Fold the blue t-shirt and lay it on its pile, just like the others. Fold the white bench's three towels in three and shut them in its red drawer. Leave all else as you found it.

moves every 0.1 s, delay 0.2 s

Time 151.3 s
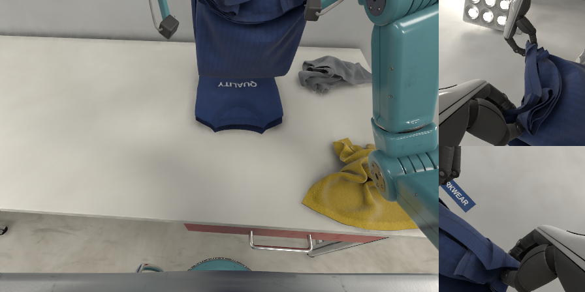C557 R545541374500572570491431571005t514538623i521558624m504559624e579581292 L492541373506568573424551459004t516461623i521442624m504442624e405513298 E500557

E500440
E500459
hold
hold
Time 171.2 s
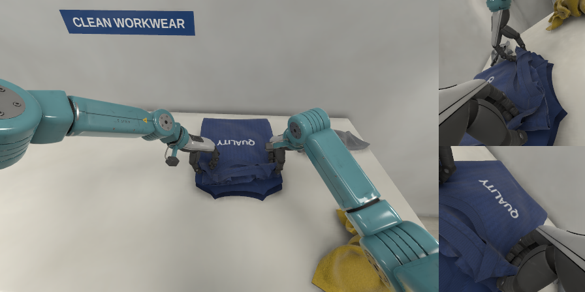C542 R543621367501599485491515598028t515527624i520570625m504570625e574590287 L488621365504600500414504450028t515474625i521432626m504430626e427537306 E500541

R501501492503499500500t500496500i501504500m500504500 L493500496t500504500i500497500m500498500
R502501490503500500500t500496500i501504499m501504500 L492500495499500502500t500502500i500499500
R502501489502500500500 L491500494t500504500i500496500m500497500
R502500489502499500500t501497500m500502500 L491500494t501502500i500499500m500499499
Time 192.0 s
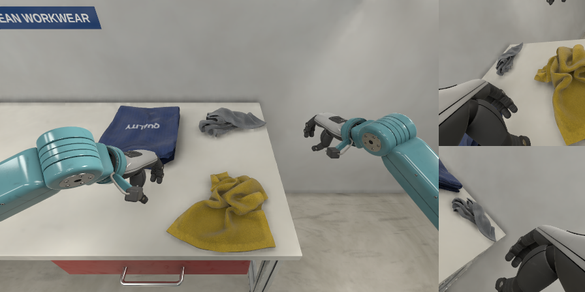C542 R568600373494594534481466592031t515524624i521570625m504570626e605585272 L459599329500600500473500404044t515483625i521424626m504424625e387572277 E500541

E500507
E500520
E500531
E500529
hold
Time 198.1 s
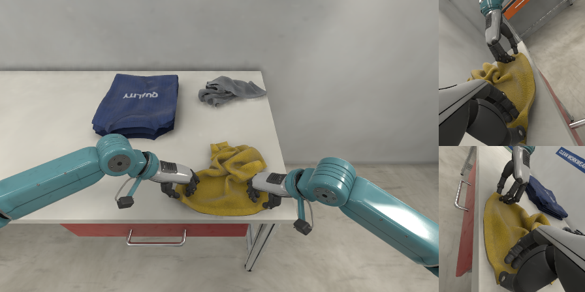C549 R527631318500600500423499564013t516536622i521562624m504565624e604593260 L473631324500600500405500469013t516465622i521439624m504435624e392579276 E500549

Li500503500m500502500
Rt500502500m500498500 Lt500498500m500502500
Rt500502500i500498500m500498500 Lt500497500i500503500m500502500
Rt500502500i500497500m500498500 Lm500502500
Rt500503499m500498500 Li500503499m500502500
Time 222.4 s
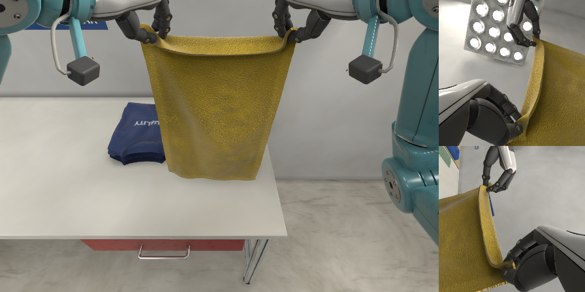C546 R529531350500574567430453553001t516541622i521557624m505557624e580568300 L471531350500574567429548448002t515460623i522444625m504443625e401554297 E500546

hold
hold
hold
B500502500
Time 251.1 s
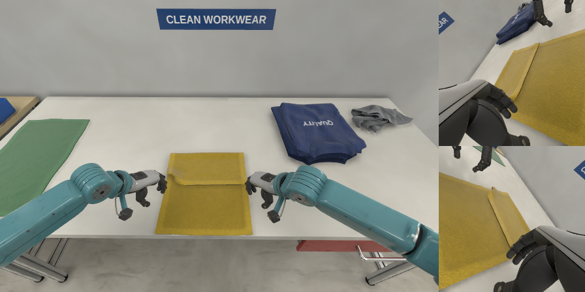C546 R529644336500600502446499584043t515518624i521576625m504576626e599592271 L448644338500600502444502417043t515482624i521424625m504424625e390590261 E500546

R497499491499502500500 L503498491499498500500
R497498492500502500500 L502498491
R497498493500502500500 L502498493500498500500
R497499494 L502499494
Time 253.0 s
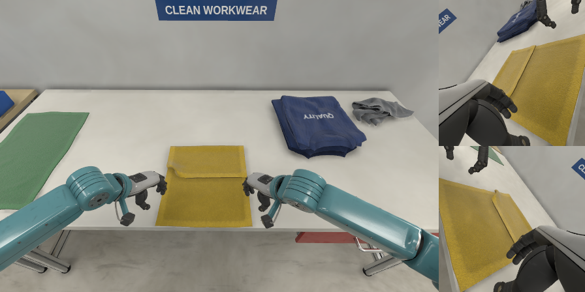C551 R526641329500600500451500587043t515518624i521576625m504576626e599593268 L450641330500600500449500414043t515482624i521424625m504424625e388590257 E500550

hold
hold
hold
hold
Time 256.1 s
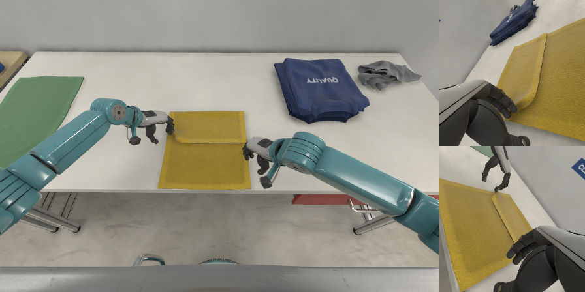C556 R526639330500600500451500587043t515518624i521576625m504576626e599591270 L449649364500600500432500426043t515482624i521424625m504424625e406586282 E500556

L504502505
L504500505
L505501505
L505501505
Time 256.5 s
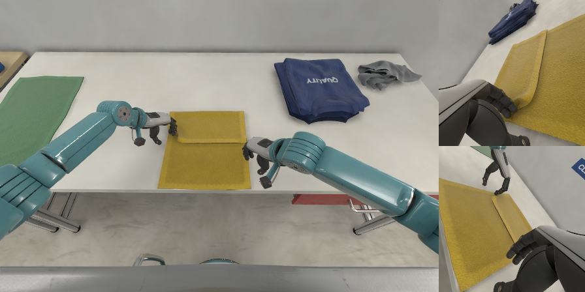C556 R526639330500600500451500587043t515518624i521576625m504576626e599591270 L451652366500600500432500426043t515482624i521424625m504424625e410587284 E500556

L505500505
L505501505
L505501505i500499500
L504501505
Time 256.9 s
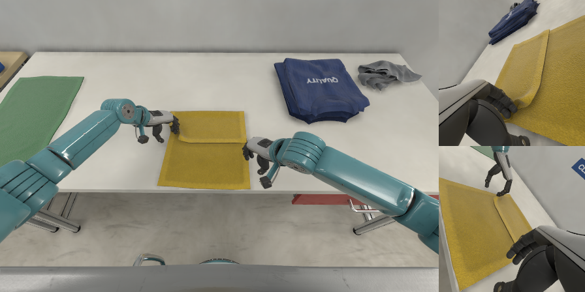C556 R526639330500600500451500587043t515518624i521576625m504576626e599591270 L453652368500600500432500426043t515482624i521424625m504424625e413587287 E500556

L505500506
L505501506
L504500505
L503496503
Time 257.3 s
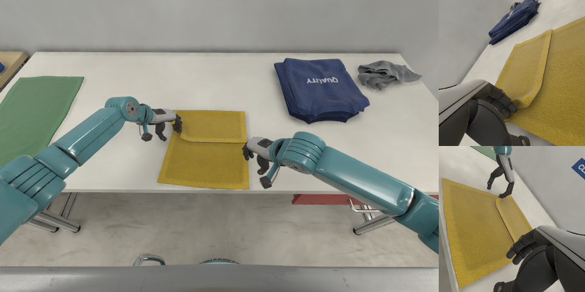C556 R526639330500600500451500587043t515518624i521576625m504576626e599591270 L455652370500600500432500426043t515482624i521424625m504424625e415586288 E500556

L501491501
L499487500
L499485499
L499483499
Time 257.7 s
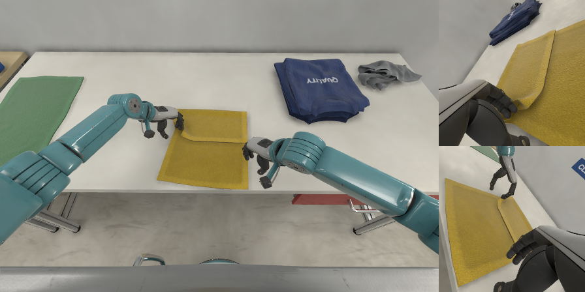C556 R526639330500600500451500587043t515518624i521576625m504576626e599591270 L456651371500600500432500426043t515482624i521424625m504424625e416585289 E500556

L499483498
L498486498500499500500
L497491496500498500500
L497494492500497500500e487499493
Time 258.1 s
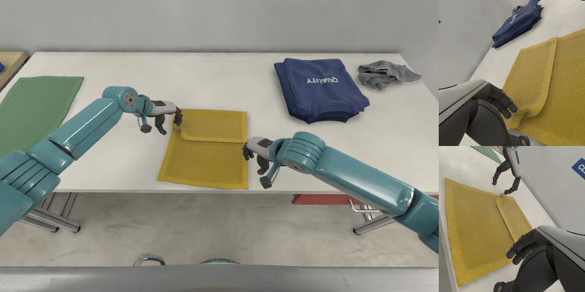C556 R526639330500600500451500587043t515518624i521576625m504576626e599591270 L456644370500600500432500426043t515482624i521424625m504424625e412584289 E500556

L496495487500496500500
L496496481500495500500
L495497476500495500500
L494498472500495500500
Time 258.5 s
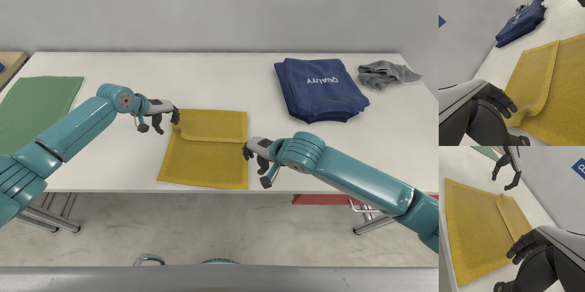C556 R526639330500600500451500587043t515518624i521576625m504576626e599591270 L454641367500600500436500423043t515482624i521424625m504424625e407584286 E500556

L494498468499495500500
L494499467499495499500
L494499467500496499500
L495500469500497500500
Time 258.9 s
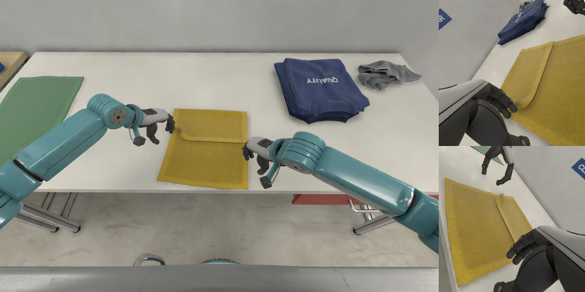C556 R526639330500600500451500587043t515518624i521576625m504576626e599591270 L452639356500600500442500419043t515482624i521424625m504424625e398586276 E500556

L496500472500497500500
L496500476499497500500
L496500479499498500500
L496500482500498500500
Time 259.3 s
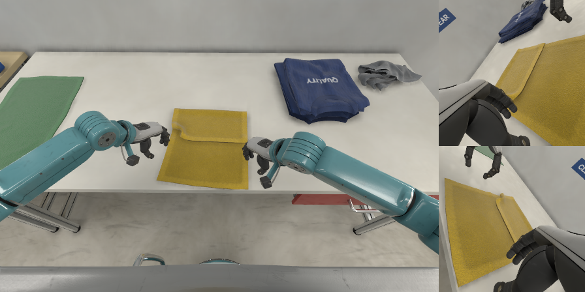C556 R526639330500600500451500587043t515518624i521576625m504576626e599591270 L450639342500600501446501416043t515482624i521424625m504424625e391587266 E500556

L498500485
L499500492
hold
L500500500
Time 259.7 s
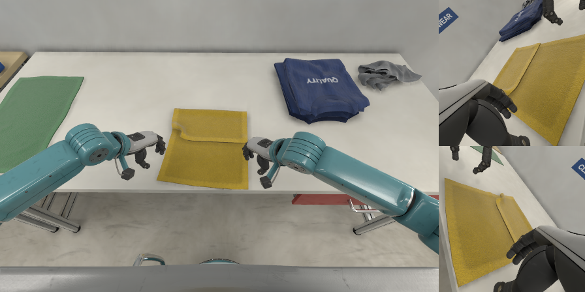C556 R526639330500600500451500587043t515518624i521576625m504576626e599591270 L448639334500600501449501414043t515482624i521424625m504424625e387586260 E500556

hold
R499500499t500499500i500501500m500501500 Lt500501500m500499500
R497502497 L501502498
R496504493499500500500t500497500i500502500m500503500 L502504496499500501500t500503500i500498500m500497500
R494506490i500502500 L504506494499501501500
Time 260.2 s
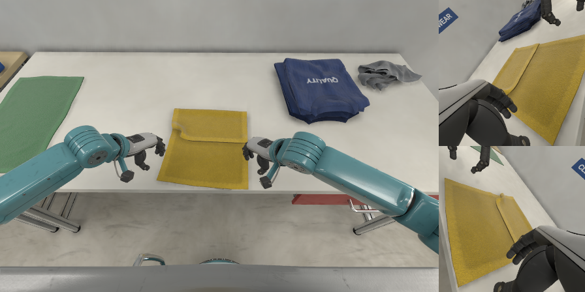C556 R525639330500600500451500587043t515518624i521576625m504576626e599591270 L448639334501600500449501414044t515482624i521424625m504424625e387586260 E500556

R492508488499499499500i500502500 L506508493i500498500
R491512486499498499500t500497500i500503500m500503500 L506512491499501500500t501503500i500496500m500497500
R491515486499498499500 L506516492498502501500i500497500m500498500
R494518490t500496500i500504500m500504500 L504518494t500504500i500496500m500496500
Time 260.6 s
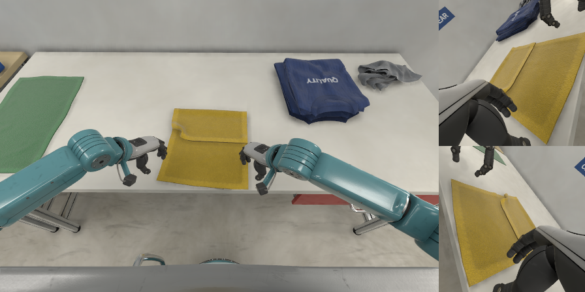C556 R522642326501600499450501586049t515515624i521579625m504579626e597594268 L450642331500600499448499415049t514485624i521422625m504421625e388588258 E500556

R496518495499499500500 L503518497499501501500i500497500
R498518497499499500500 L501517498
R500516499 L501516500
R500512500 L500513500t500501500
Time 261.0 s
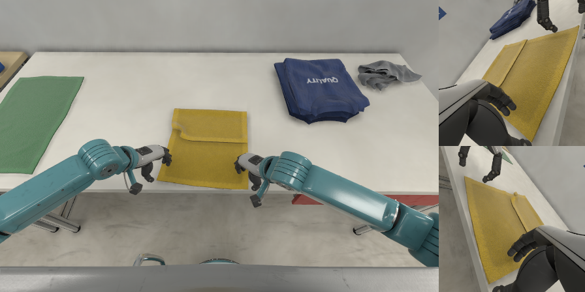C556 R520649322501600498448503586056t515512624i521582625m504582626e596596266 L452649329498600497447497416056t515488624i521418625m504417625e390590258 E500556

R500509500 L500509500
R500505499 L500504499
R500502498 L500502497
R500502497 L499502495
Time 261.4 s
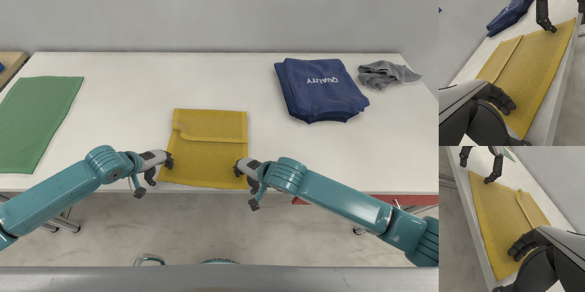C556 R520654322502600497448503585057t514511624i521583625m504583625e594597265 L452654329498600497446497416058t515489624i521417625m504417625e391592257 E500556

R500502496 L499502494
R500502495i500501500 L499501492m501500500
R500502494499501500500 L500501491500500500500
R500502493500501500500 L499502490500499499500
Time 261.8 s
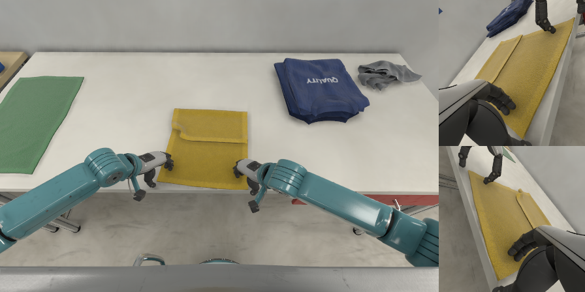C556 R520654321501600498448502585057t514511624i521583625m504583625e594598264 L452654327498600498446497416058t515490624i521416625m504416625e391592256 E500556

R500502491500501500500m501500500 L499502489i500501500
R500502491i500499500 L499501487500499500500m500500501
R500502491 L499501486
R500502491500501500500 L499502487
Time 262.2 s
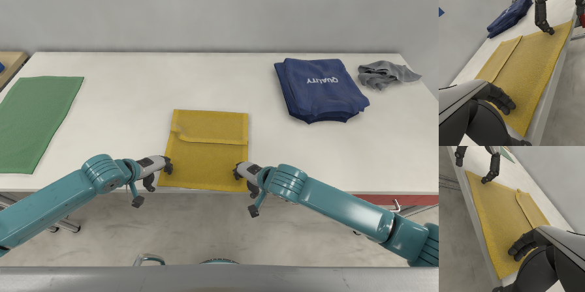C556 R519654318501600499449501586058t515511624i521584625m504584625e595598261 L452654323500600499447499415059t515490624i521416625m505416625e389591252 E500556

R500502490 L499502487500499500500m500501500
R501502491500501500500 L499502487
R501502492 L499502487i500502500
R500502493 L499502489500500500500
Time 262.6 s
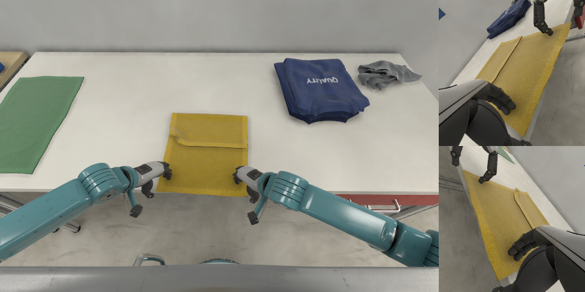C556 R519654315501600500450500586058t515511624i521584625m505584625e596599259 L452654318500600500448500414059t515490624i521416625m504416626e387591248 E500556

R500502493m500499500 L499502490m499501500
R500502494500501500500 L499502491499499500500
R500502495 L499502493499499500500
R500502496i499499501m499499501 L499502494m500501500
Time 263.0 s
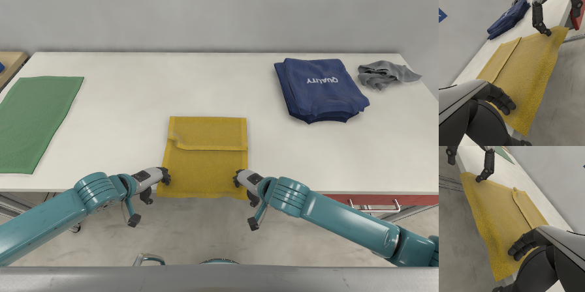C556 R519655312500600500450500587058t515511624i521584625m505584625e596599257 L451654314500600501448501414058t515490624i521417625m504416625e387591245 E500556

R500501497 L499502495500500500500
R501501497500499501500 L499501496501501499500
R501502497502498502500 L499501497502501498500
R502502497504498503500e508497495 L499501498504502498500i499501500m501501500
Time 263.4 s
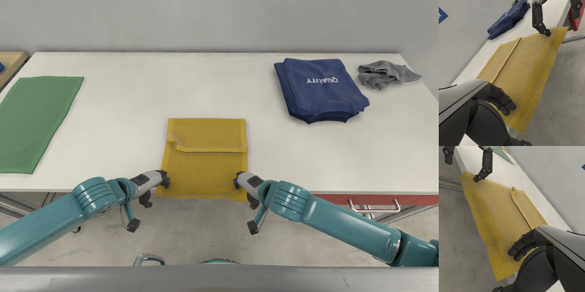C556 R519654311500600501451499587058t515511624i520584626m504584626e597600256 L451655312501600501449502414058t515490624i521417625m504417625e386590243 E500556

R502501497505498503500i501499499 L498501498505503497500
R502500498506497504500 L498500498506503496500
R502500498507496505500m501499500 L498500498507503495500i501500500
R502500498509496506500 L498500498509504493500
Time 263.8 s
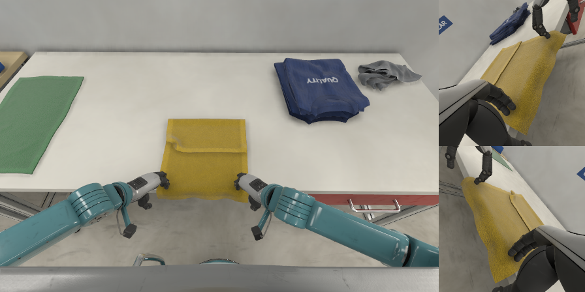C556 R519655310495600507448491585057t515511624i521582626m503583626e600599252 L451655311505600507446509416057t515490624i520418625m504418625e384588239 E500556

R502501499511496508500t501501500 L498500498510505492500t500499500i501500500
R502502498511495509500 L498501498511505491500
R502502498512495510500i500499500m500499499 L499503499512505490500
R501503499513495511500t500501500 L498504499513505489500t500496500i500503500m500502500
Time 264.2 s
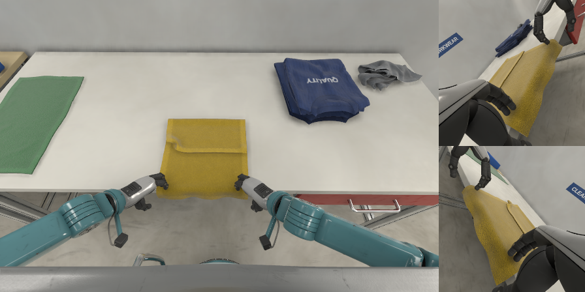C556 R520655310485597521445474579056t515511624i521582625m504583626e603598245 L451655311516597520443525422057t515489624i521418625m505418625e382586235 E500556

R501504498513494511500 L498504498513506488500t500498500i500502500
R501505498513494511500t500505500i500497500m500499500 L499505498513506489500t500496500i500503500
R501506499512494511500t500502500i500499500 L499506499512505489500t500499500i500501500
R501507498511495510500t500504500i500497500m500499500 L499506499511505490500
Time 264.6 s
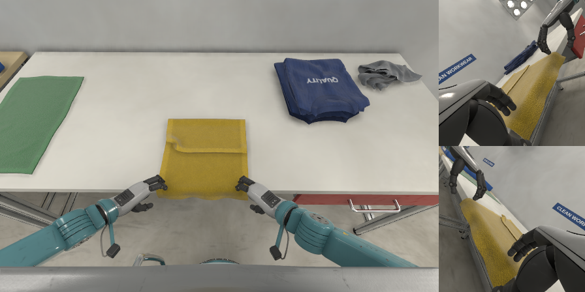C556 R520656310468588536444452568055t515512624i521581625m504582625e600600232 L450656311533588535443548434053t515487624i521420625m505419625e383587231 E500556

R501506498511496509500t500499500i500500501m499500500 L500506499510505491500
R500506499510496508500i500500501m500499500 L500506499509504492500
R500505499508497507500t500499500i500501500 L500505500508503493500m500501500
R500504500506497506500i500500499 L500504500506503494500
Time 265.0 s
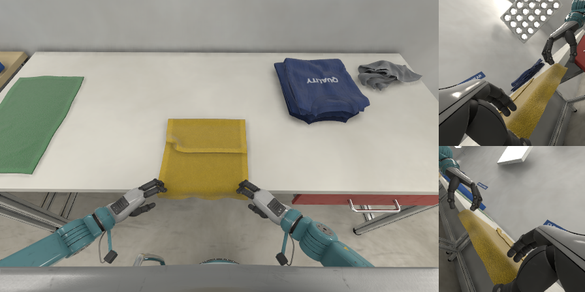C556 R520658310455577545447436556050t515515624i521579625m504581625e591604223 L451658310546577544446564445051t515486624i521420625m505420625e386590232 E500556

R500504500505497505500 L500504500505503495500
R500503501505498504500 L500503500504502496500
R500503500504499503500 L501503500503501497500
L500502500502501498500
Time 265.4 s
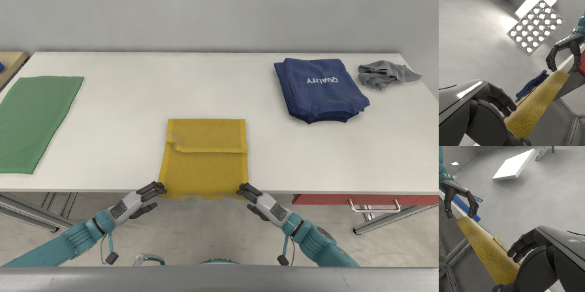C556 R520659310445567550452426546051t515514624i521580625m504580625e583607222 L451659310556567549451575455051t515486624i521420625m505420625e390595235 E500556

R500500500
L500500500
hold
hold
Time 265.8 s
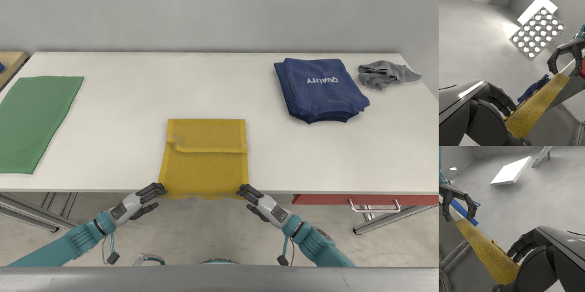C556 R520660310444564552453423544051t515514624i521580625m504580625e582608223 L451660311558564550452577458051t515486624i521420625m505420625e391596235 E500556

R499501500 L500501500501500500500
R499502500501499501500 L501502500501500499500t500501500m500499500
R499503500502499502500 L501502500501501498500
R500503501502499502500t500499500i500501500m500501500 L502503500501501498500i500499500
R499503500502498502500 L502503501502502498500t500501500
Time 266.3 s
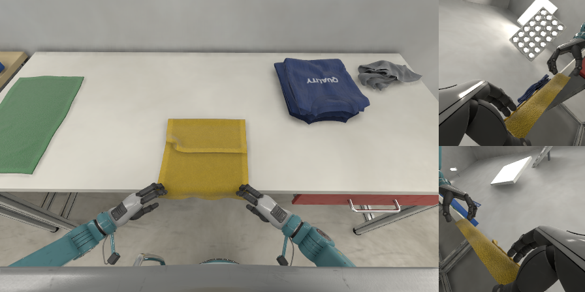C556 R519660309443563552453423543051t515514624i521580625m504580625e581608223 L451660310559563551453578458051t515486624i521420625m505420625e392596236 E500556

R499503500502498503500t500498500i500502500m500502500 L503504501503502498500t500502500i500498500m500498500
R498504500502498503500 L503504501503502497500
R498504501503497503500t500497500i500502500m500502500 L504504500503502496500t500503500i500497500m500498500
R497504501504497504500 L504503501503503496500
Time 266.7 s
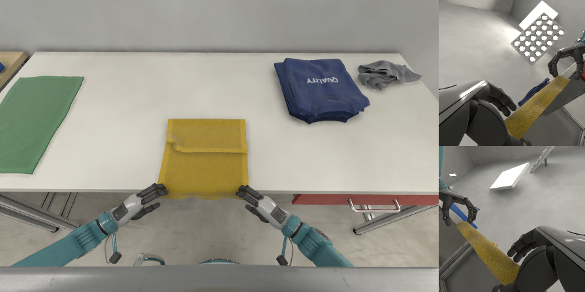C556 R519662310439559553455420539053t515513624i521581625m504581625e579609226 L452662311562559551454580462054t515487624i521419625m505419625e396599238 E500556

R497503502504498504500 L504503501503503496500
R497502503503499504500m500501500 L504502503503502496500
R497501505503499504500 L505501504503500496500
R497501507503499504500 L504501506503500496500m499499500
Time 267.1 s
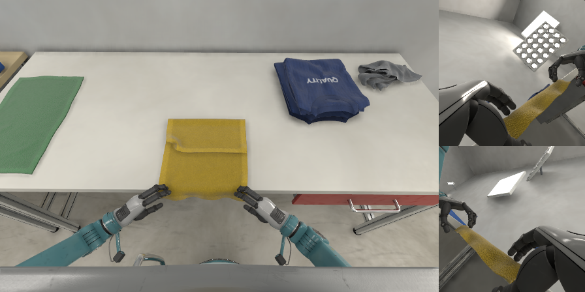C556 R518663310435554553458416534057t515511624i521582625m504583625e577610230 L454662311567554552457584467058t515489624i521417625m505417625e399601241 E500556

R497500508503500504500 L503501508503500496500
R497500507502500503500 L503500508502500497500
R497500506501500502500 L502499506502500498500
R498499506501500502500 L501499505501500498500
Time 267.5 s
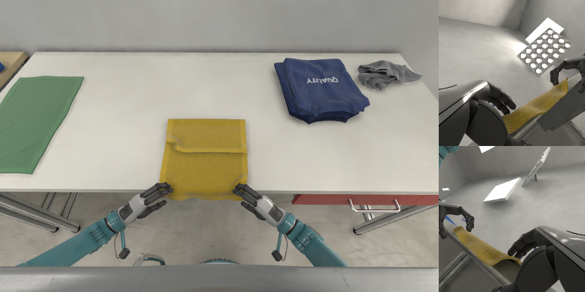C556 R516663313431547555464411529058t515510624i521583625m504583625e572611236 L456663314570546554463589472058t515490624i521417625m504417625e406604247 E500556

R499500505501500501500 L502500505501500498500
hold
hold
hold
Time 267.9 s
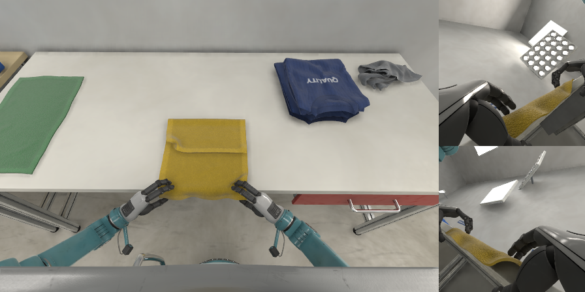C556 R515662315430544556466410528058t515510624i521583625m504583625e571612239 L457662316572544554466590473058t515490624i521417625m504416625e408605249 E500556

hold
hold
hold
L499501500
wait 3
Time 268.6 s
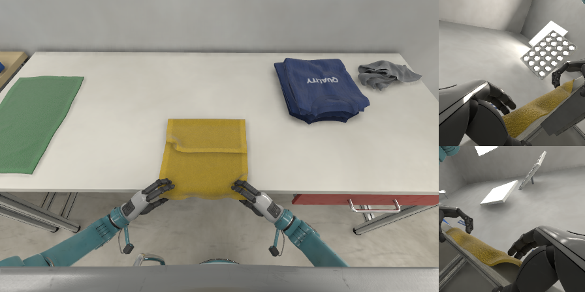C556 R515662315430544556465410527058t515510624i521583625m504583625e571612239 L457662316572543555466590473058t515490624i521417625m504416625e409605249 E500556

R500498500t500502500i500499500m500499500 L501498500500500501500t500499500i500501500m501501500
R500497499t500503500i500498500 L500497499t500497500i500502500
R500497499t500508500i500495500m500498500 L499497498499500501500t501492500i500505500m500502500
R501497499499500499500t500505500m500496500 L499497499t500496500m500505500
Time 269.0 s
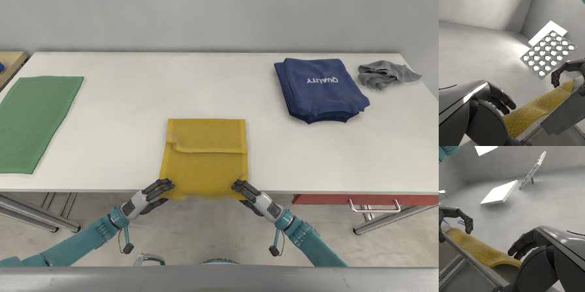C556 R515662315430544556465410528057t515511624i521582625m504583625e571612239 L457662316571544554465590473058t515490624i521417625m504417625e408605249 E500556

R501498499t500504500i500496500m500495500 L499497499t500496500i500505500
R501498498499500499500t500503500i500496500m500495500 L499498499499500501500t500496500i500505500m500505500
R500497499t500503500m500495500 L499498499m500505500
R500497499499500499500i500499500m499500500 L500497499m500501500
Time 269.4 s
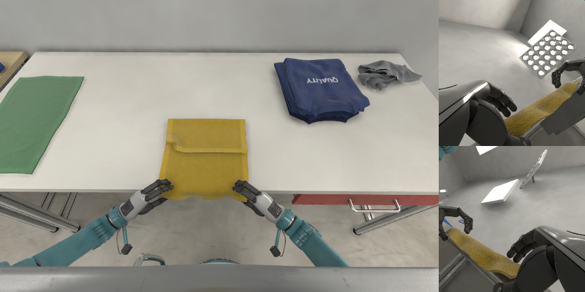C556 R515661315430546555464411529045t515517624i521577625m504578625e573611236 L456661315571546554464589472046t515483625i521423625m504422625e405604247 E500556

R501498498t500508499i500495500m500498500 L500497498500500501500t500499500i500502500m500502500
R501498498t501514498i500491499m500496500 L499498498t500496500i500505500m500505500
R501498498500500499500t501515497i500490498m500494499 L499498498499500501500t500496500m500505500
R501497498t500497501i500500501m500499500 L499498498t500495500i500505500m500505500
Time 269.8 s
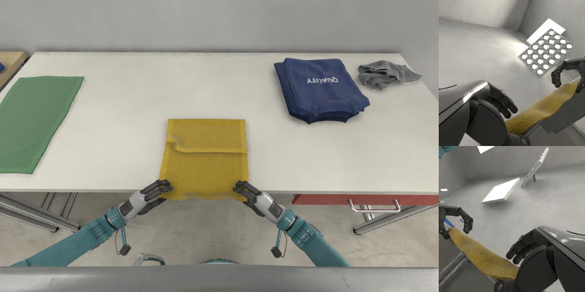C556 R516660314431547555463412530037t515522624i521573625m504576625e574611235 L456660315570547554463588472041t515481625i521426625m504424625e403603245 E500556

R501497497499500499500t499496501i500500501m500496500 L499497497499500501500t500495500m500504500
R500498497t499497502i500499501 L499497497t500496499i500503499m500501499
R500498497499500499500 L499498497t499499500i500502500m500502500
R501498498t500503500i500496500m500496500 L499498498499500501500t499496500i500504500m500504500
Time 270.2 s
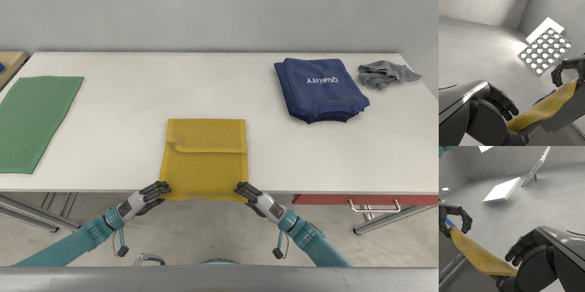C556 R516659313432549554462413530029t515526624i521569625m504571625e576611232 L456659314570549553461587470029t516475625i521432625m504431625e401602243 E500556

R501498498t500503500i500497500m500496500 L499498498
R501498498499500499500t500504500i500496500m500496500 L499497498t500495500i500505500m500504500
R501498499i500497500m500496500 L499498499500500501500t500495500i500504500m500504500
R501498499t500503500i500496500m500496500 L499498499t500498499i500501500m500501500
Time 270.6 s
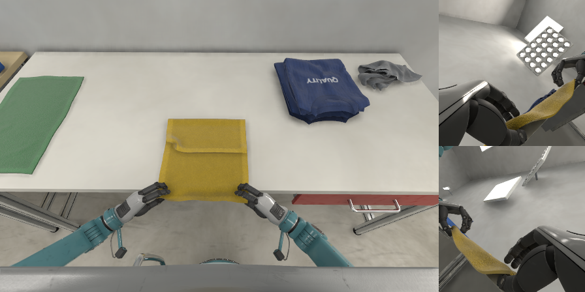C556 R516658312432550554461413531020t515530624i521563625m504565625e577610230 L455658313569550553461587470021t515471624i521436625m504435625e399601241 E500556

R501498499500500499500t500504500i500496500m500496500 L499499499499500501500t501492497i499505498m500503499
R501498499i500495500m500496500 L499498499t501486495i499509497m500505498
R501498499499500499500t500504500m500496500 L499498499499500501500t501486496i499509497
Rt500504500i500495500m500496500 L499499499
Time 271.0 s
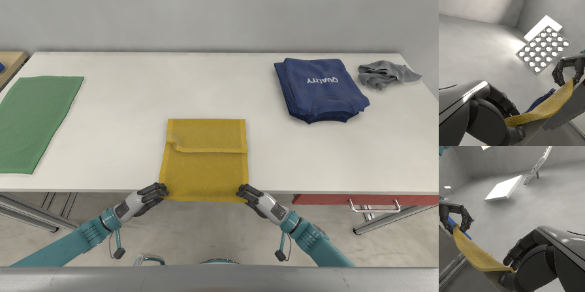C556 R517657312433551554460414532012t515533624i521559625m504561625e578610229 L455657312568551552459586469012t516465623i521440624m504438625e397600241 E500556

R501498499499500499500t500504500i500495500m500496500 L500498499
Rt500504500i500495500m500496500 L499498499500500501500i500505499
R500499499t499504500i500494500m500496500 Lt501494498m500502500
Rt499506500i500494499m500495500 Lt501493498i500506498
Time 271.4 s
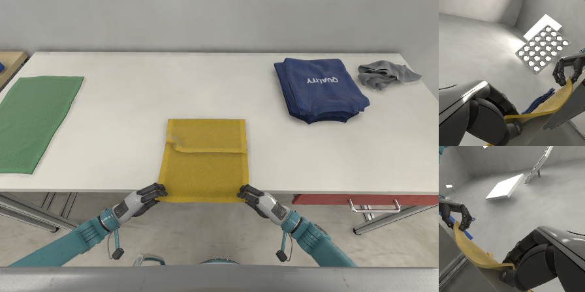C556 R517657311434553553459415533003t516537625i521554626m504556625e580609228 L455657312568552552458585468002t516459622i520443624m504441623e396599240 E500556

Rt499507499i500493498m500495500 Li500507498m500502500
Rt500503499m500494500 Lm500502500
Ri499497499m500493499 Lt501492498
Rt500508498i499496499m500497498 Li500508497m500502499
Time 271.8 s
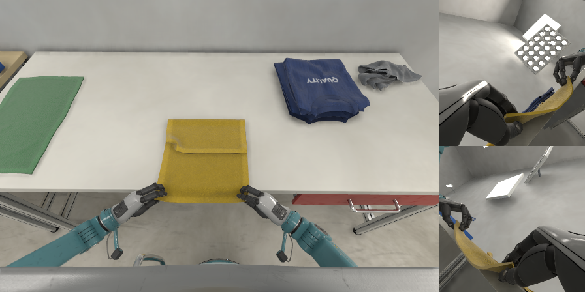C556 R517656311434553553459415533002t516537626i522552626m504554627e580609228 L454657312567553552458585468001t516459622i521443624m504442624e395599239 E500556

Rt500516496i499492497m500496497 Lt501491497m500503499
Rt501521493i499488495m501495496
Rt501522492i498486494m501493496
Li499509497
